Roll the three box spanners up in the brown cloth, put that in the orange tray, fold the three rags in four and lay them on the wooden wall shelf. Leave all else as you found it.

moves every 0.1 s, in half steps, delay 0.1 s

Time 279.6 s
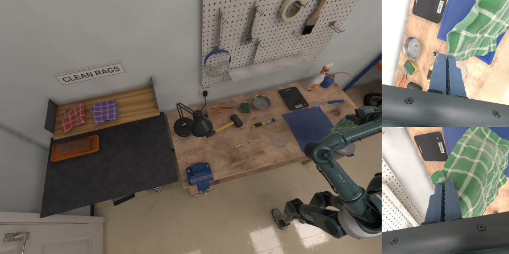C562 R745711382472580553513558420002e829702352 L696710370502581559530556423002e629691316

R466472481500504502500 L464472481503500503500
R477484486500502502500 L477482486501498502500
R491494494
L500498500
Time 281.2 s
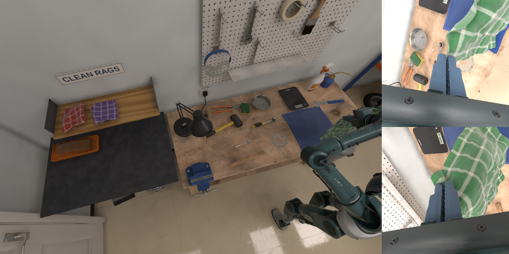C562 R737705378472580554510558419002e818697354 L687705365499580560529558424002e622689310

B500508500
B500510500
B500511500
B499512500
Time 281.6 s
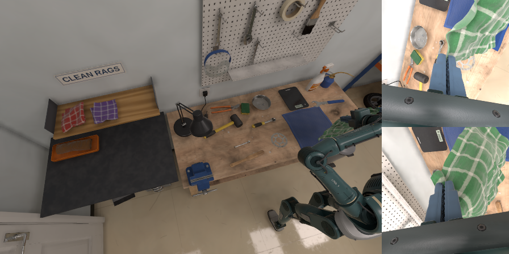C562 R733705377472580554510558419002e815697353 L684705365499580560529558424002e619689309

B499514500
B500515500
B500516500
R500500502498502500500 B500516500
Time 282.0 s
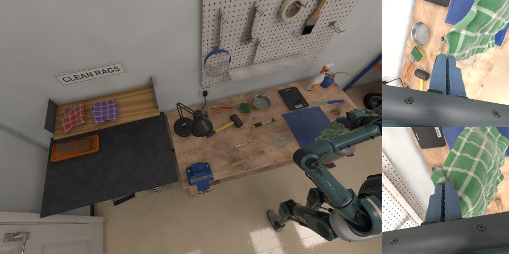C562 R726705375472580554510558419002e807697351 L677705363499580560529558424002e611689307

B500517500
R500500500500500500500 B500519500
B500520500
R498500500 B499521500
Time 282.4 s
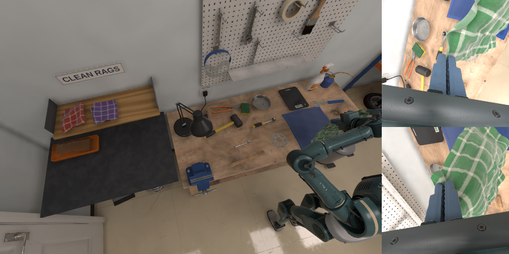C562 R719705374473580554510558419002e801696350 L670705361499580560529558424002e605689305

B499522500
B500523500
B500524500
B500525500
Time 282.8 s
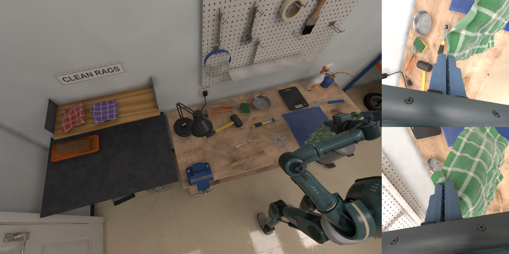C562 R710705371473580554510558419002e792696348 L661705359499580560529558424002e596689303

B499526500
B499527500
B500528500
B500528500
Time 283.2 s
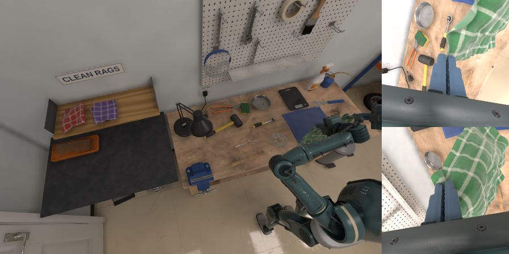C562 R699705368473580554510558419002e781696345 L649705356499580560529558424002e585689300

B500529500
B499530500
B499531500
B499532500
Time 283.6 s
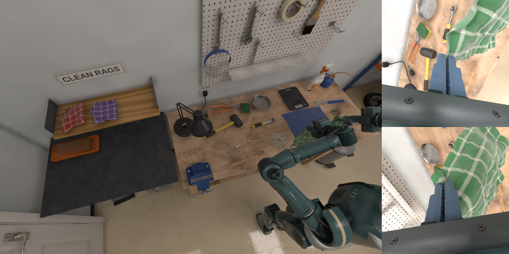C562 R686705365473580554510558419002e769696342 L637705352499580560529558424002e573689297

B500533500
B500533500
B500533500
B499534500
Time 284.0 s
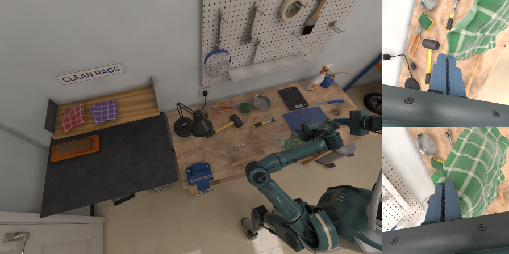C562 R670705361473580554510558419002e751696337 L621705349499580560529558424002e555689292

B499535500
B499536500
B500537500
B500537500
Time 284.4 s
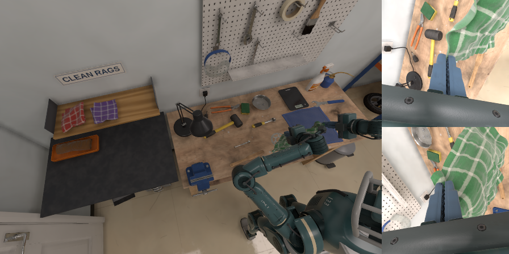C562 R657705358473580554510558419002e740696334 L607705345499580560529558424002e544689289

B499537500
B499538500
B499538500
B500539500
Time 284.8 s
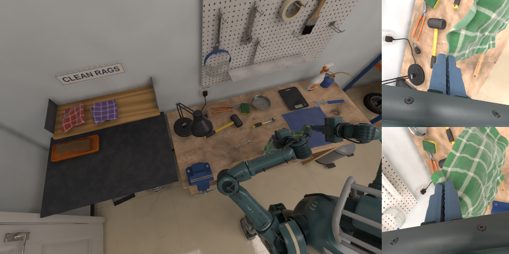C562 R641705353473580554510558419002e724696330 L591705341499580560529558424002e528689285

B500539501
B499539501
B499540500
B499540499
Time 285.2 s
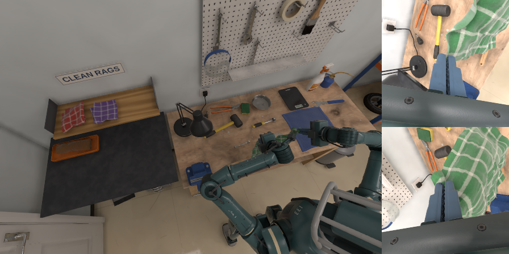C562 R624705349473580553510558419002e707696326 L574705337499580560530558424002e511689281

B500540500
B500540500
B499541500
B499541500
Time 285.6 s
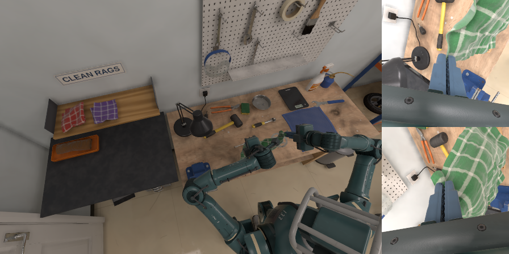C562 R606705345473580554510558419002e690696321 L557705332499580560529558424002e494689277

B499541500
B499541500
B499541500
B500541500
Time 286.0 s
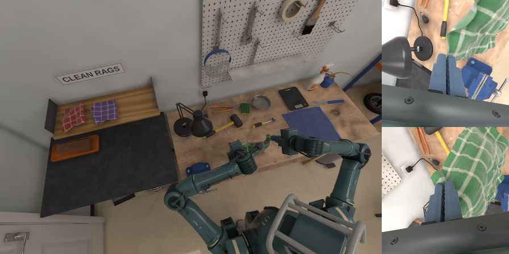C562 R589705340473580554510558419002e672696317 L539705328499580560530558424002e476689272

B500541500
B499541500
B499541500
B499541500
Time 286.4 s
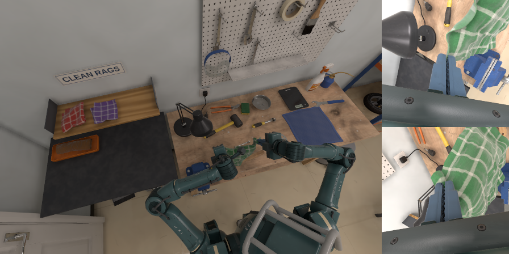C562 R569705335473580554510558419002e650696311 L520705322499580560530558424002e454689266

B500541500
B500540500
B499540500
B499540500
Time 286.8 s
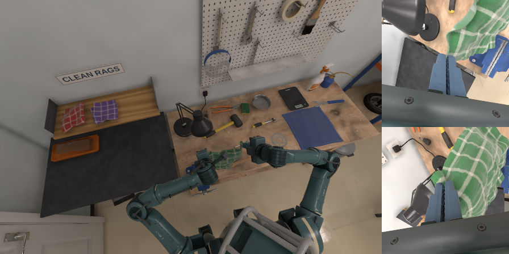C562 R554705331473580554510558419002e637696308 L504705319499580560530558424002e441689263

B499539500
B500539501
B500539501
B499539500
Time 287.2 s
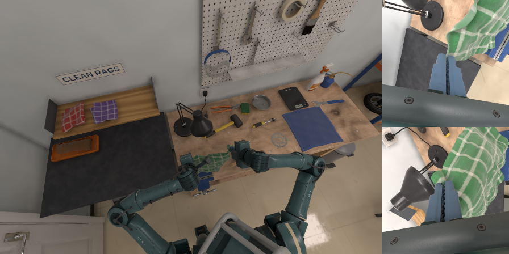C562 R537705327472580554510558419002e620696304 L487705314499580560530558424002e424689259

B499538500
B499537500
B500537500
B500536500
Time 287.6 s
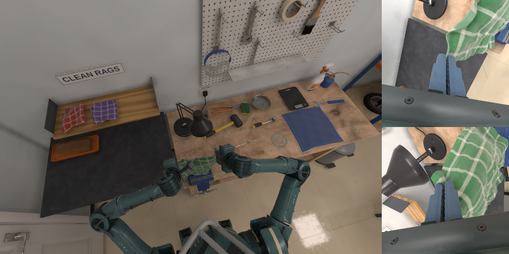C562 R521705323473580554510558419002e604696299 L471705310499580560530558424002e408689254

B500536500
B499535500
B499535500
B499534500
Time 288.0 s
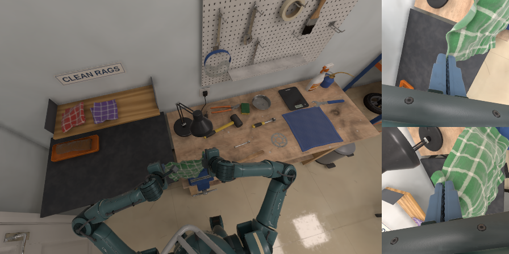C562 R503705318472580554510558419002e585696294 L454705306499580560530558424002e389689249

B500533500
B500532500
B499532500
B499531500
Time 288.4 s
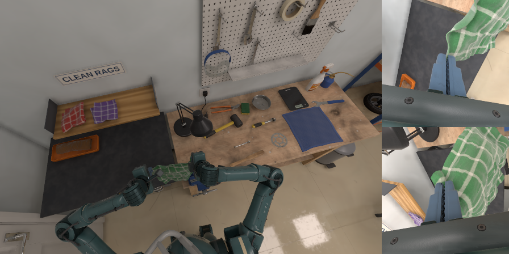C562 R491705315473580553510558419002e574696292 L442705303499580560530558424002e378689247

B500531500
B500529500
B500528500
B499528500
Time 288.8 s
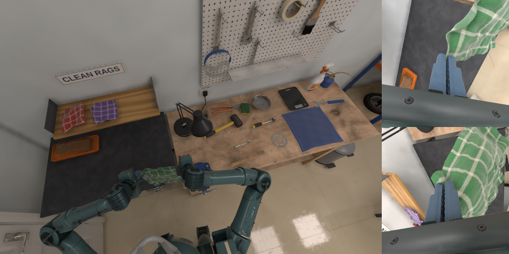C562 R477705312473580553510558419002e558696288 L427705299499580560530558424002e362689243

B499527500
B500526500
B500525500
B500524500
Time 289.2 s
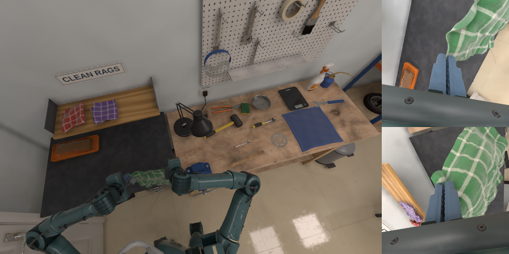C562 R467705309473580554510558419002e549696285 L417705296499580560530558424002e353689240

B499523500
B499522500
B500521500
B500520500
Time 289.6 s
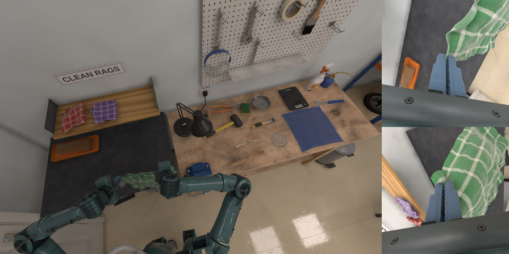C562 R457705306473580554510558419002e539696283 L408705293499580560530558424002e343689238

B500519500
B500518500
B500517500
B499516500
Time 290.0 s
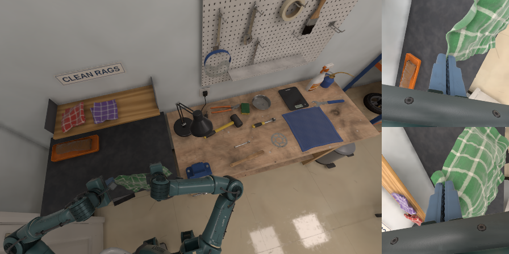C562 R449705304473580554510558419002e531696281 L400705292499580560530558424002e335689236

B499515500
B500513500
B500512500
B500511500
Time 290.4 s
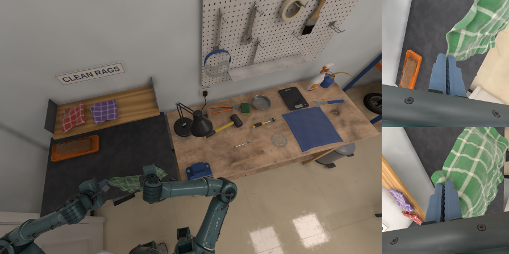C562 R443705303473580554510558419002e525696279 L393705290499580560530558424002e329689234

B500510500
B500509500
B500508500
B500507500
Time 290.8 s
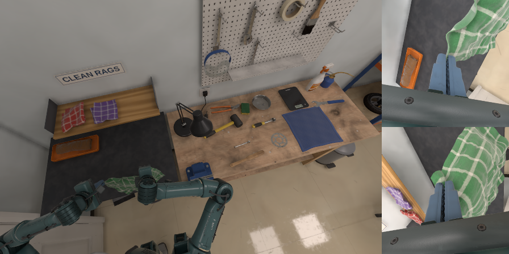C562 R438705302473580554510558419002e519696278 L389705289499580560530558424002e324689233

B500505500
B500504500
B500503500
hold
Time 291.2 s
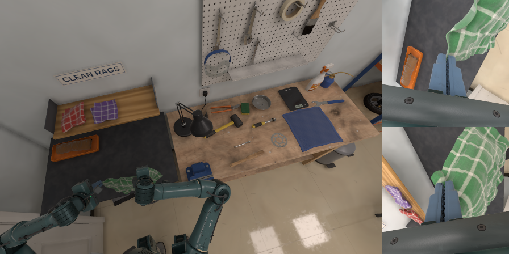C562 R437705301472580554510558419002e518696277 L387705288499580560530558424002e322689232

B501501500
B508503499
B521508497
B535513496
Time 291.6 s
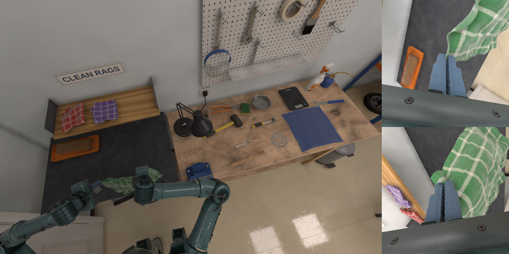C562 R436705302472580554510558419002e517696278 L386705290499580560529558424002e321689233

B546517495
B552520494
B554521493
B552520494
